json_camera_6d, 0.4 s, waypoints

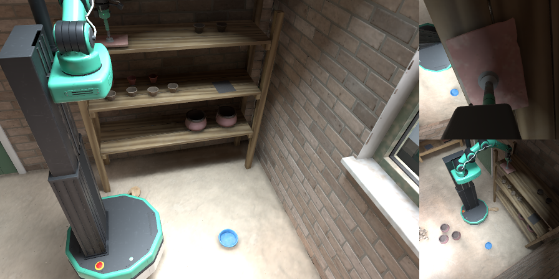R -534 -530 1567, -5 69 72, -7 -72 69, 0. Camera 1847, 5 -74 -67
{"arm": {"position": [-0.534, -0.530, 1.567], "rotation": [-0.997, 0.015, -0.082, -0.068, -0.720, 0.691], "gripper": 0.000}}

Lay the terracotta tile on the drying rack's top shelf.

{"arm": {"position": [-0.533, -0.534, 1.567], "rotation": [-0.996, 0.015, -0.082, -0.067, -0.722, 0.688], "gripper": 0.000}}
